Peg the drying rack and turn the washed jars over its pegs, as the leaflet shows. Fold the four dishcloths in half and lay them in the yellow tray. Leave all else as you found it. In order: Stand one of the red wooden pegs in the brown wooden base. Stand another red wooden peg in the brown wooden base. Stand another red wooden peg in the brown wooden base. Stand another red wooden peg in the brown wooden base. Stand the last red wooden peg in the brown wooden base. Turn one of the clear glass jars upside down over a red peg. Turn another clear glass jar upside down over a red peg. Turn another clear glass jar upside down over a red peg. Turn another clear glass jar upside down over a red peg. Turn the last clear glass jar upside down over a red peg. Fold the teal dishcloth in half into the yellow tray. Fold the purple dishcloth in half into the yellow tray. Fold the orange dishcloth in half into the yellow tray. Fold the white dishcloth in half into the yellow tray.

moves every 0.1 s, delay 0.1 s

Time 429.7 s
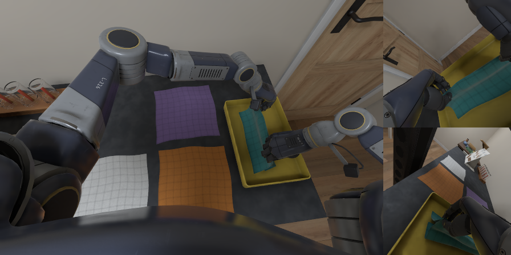C564 R565641289500600499401500490000t516545622i521557626m504555625r487550622l472552609e623575229 L560641338500600500401500489000t517455621i521442625m504440624r488445622l472444609e462568324 E506564

R484481498500498500500 L481482497499499501500e482484504
R484481498 L482481497499498501500
R485481497500498500500 L482481497500498500500
R486481497 L482481497500498500500
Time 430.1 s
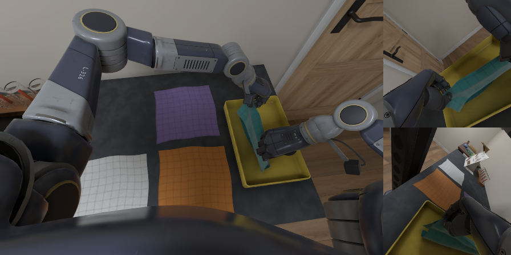C564 R559633289500600499401500487000t516545622i521557626m504555625r487550622l472552609e625571232 L553633337500600500401500487000t517455621i521442625m504440624r488445622l472444609e453560326 E506564

R486483498500498500500 L484482497500498500500
R487485498 L486484497
R490488498 L488488498500499500500e491490500
R493491498500499501500 L491491498e494490499
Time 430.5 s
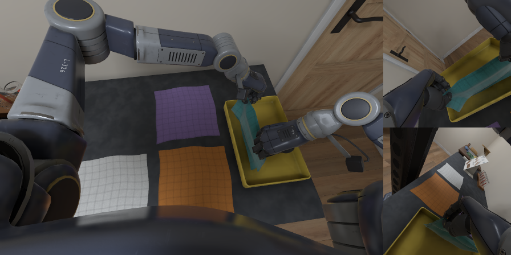C564 R553625288500600499401500485000t516545622i521557626m504555625r487550622l472552609e626569236 L546625336500600500401500484000t517455621i521442625m504440624r488445622l472444609e446555326 E506564

Re501498504 Le498496500
R499498499
L499498499
hold
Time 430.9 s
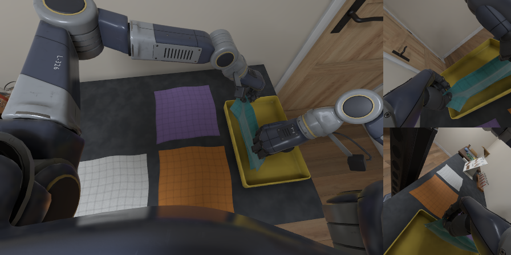C564 R552623287499600499401499484000t516545622i521557626m504555625r487550622l472552609e626568237 L544624336500600500401500484000t517455621i521442625m504440624r488445622l472444609e444552326 E506564

hold
hold
hold
hold
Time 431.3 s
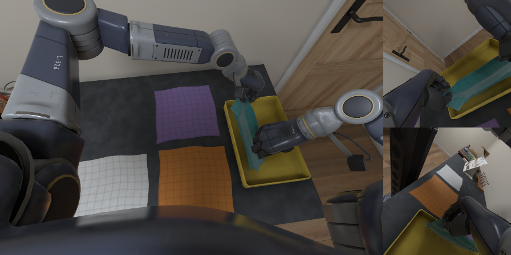C564 R552623287499600499401499484000t516545622i521557626m504555625r487550622l472552609e626568237 L544624336500600500401500484000t517455621i521442625m504440624r488445622l472444609e443552326 E506564

hold
hold
hold
hold
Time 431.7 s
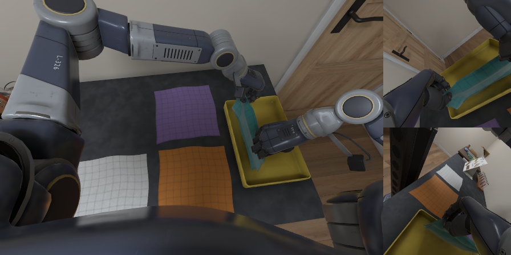C564 R552623287499600499401499484000t516545622i521557626m504555625r487550622l472552609e626568237 L544624336500600500401500484000t517455621i521442625m504440624r488445622l472444609e443552326 E506564

hold
hold
hold
hold
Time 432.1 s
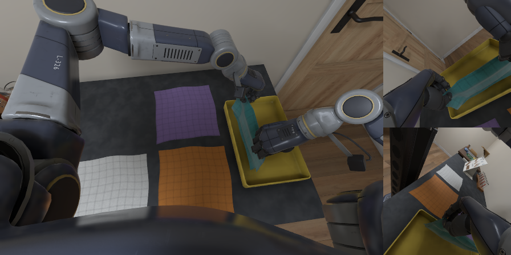C564 R552623287499600499401499484000t516545622i521557626m504555625r487550622l472552609e626568237 L544624336500600500401500484000t517455621i521442625m504440624r488445622l472444609e443552326 E506564

hold
hold
hold
hold
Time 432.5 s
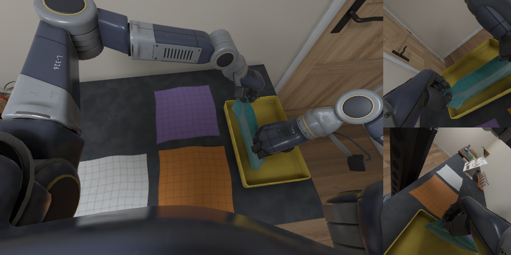C564 R552623287499600499401499484000t516545622i521557626m504555625r487550622l472552609e626568237 L544624336500600500401500484000t517455621i521442625m504440624r488445622l472444609e443552326 E506564

hold
hold
hold
hold
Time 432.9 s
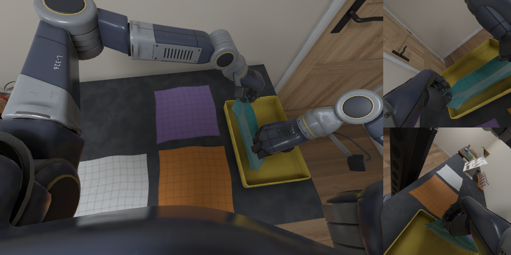C564 R552623287499600499401499484000t516545622i521557626m504555625r487550622l472552609e626568237 L544624336500600500401500484000t517455621i521442625m504440624r488445622l472444609e443552326 E506564

hold
R499502499 L500502499
R501504499 L501504499500499500500
R503506500501499499500 L502506500
R505508500 L503508500500499500500
R507509500500499500500 L505508500
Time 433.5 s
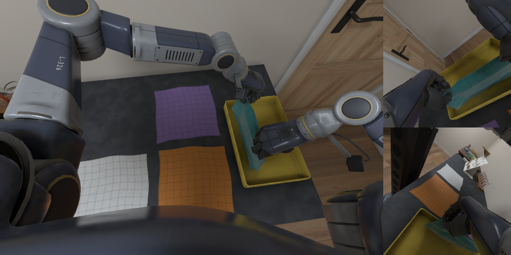C564 R553625288500600500401500483000t516545622i521557626m504555625r487550622l472552609e626569236 L545625336500600500401500483000t517455621i521442625m504440624r488445622l472444609e445553326 E506564

R510508500 L508508500
R511507501 L510507500500499500500
R511506501 L510506500
R511506500500499500500 L509507500
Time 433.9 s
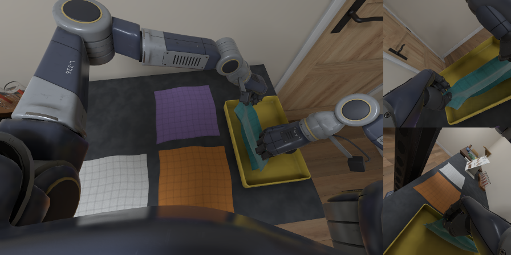C564 R557629288500600500402500482000t516545622i521557626m504555625r487550622l472552609e625570234 L549629337499600500402499482000t517455621i521442625m504440624r488445622l472444609e449555326 E506564

R509507500 L509507500
R504505500500501499500 L506504500
R499503499500502499500 L503502500501502499500
R491500498500504500500 L497500499501504499500
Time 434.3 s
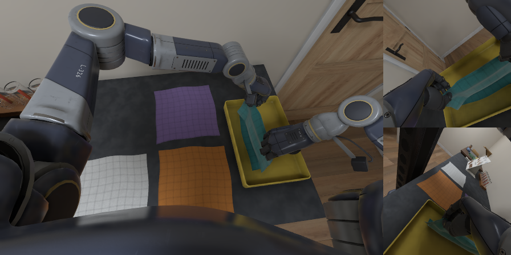C564 R561632289499600500402499482000t516545622i521557626m504555625r487550622l472552609e625571232 L553632337499600500402499482000t517455621i521442625m504440624r488445622l472444609e453558326 E506564

R484497497500505500500e501498502 L492497498500505500500
R481496497500505500500 L490495498500506500500
R480496497501506500500 L491496498500506500500e492502500
R481499497501506500500 L490498498500505500500e492502500
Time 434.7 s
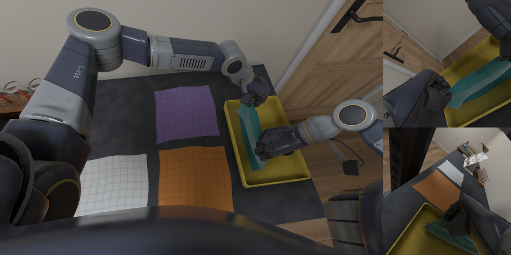C564 R556632288500600499401500489000t516545622i521557626m504555625r487550622l472552609e625571233 L551632337500600500401500489000t517455621i521442625m504440624r488445622l472444609e450560326 E506564

R483502497500505500500 L490501497500504500500e492503500
R485505497500503500500 L492504498500504500500
R489507498500502500500 L494505499
R494507499 L496505499500501500500
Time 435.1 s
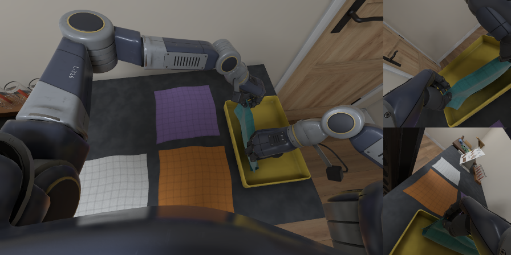C564 R549632287500600500400500496000t516545622i521557626m504555625r487550622l472552609e625573234 L547632337500600500400500496000t517455621i521442625m504440624r488445622l472444609e447561326 E506564

R497505499500501500500 L498505498500501500500
R498503499
hold
hold
